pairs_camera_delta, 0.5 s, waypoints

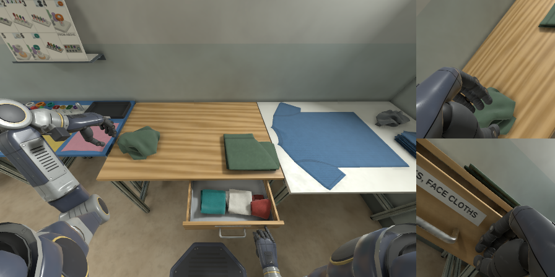R 223 457 695, 0 5 100, 0 -100 5, 1, tips 16 35 124, 21 53 126, 4 51 125, -12 52 122, -28 90 109. L -364 0 534, 4 59 80, -42 74 -52, 30, tips 14 -25 124, 21 -69 125, 4 -69 125, -13 -70 122, -28 -72 109. Base. Head 0 49. Camera 866, 0 -66 -75

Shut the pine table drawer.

R: position x=+0 y=-12 z=+13 rotation rx=+0.7 ry=+0.2 rz=+0.1 grip=-1 thumb thumb_x=+0 thumb_y=+9 thumb_z=-1 index index_x=+0 index_y=-4 index_z=-1 middle middle_x=+0 middle_y=+0 middle_z=+0 ring ring_x=+0 ring_y=+0 ring_z=+0 little little_x=+0 little_y=+0 little_z=+0 | L: position x=+0 y=+0 z=-1 grip=+1 thumb thumb_x=+0 thumb_y=+0 thumb_z=+0 middle middle_x=+0 middle_y=+0 middle_z=+0 little little_x=+0 little_y=+0 little_z=+0 | base forward=+0 left=+0 turn_left=+0.0 | head pan=-0.1 tilt=+0.0
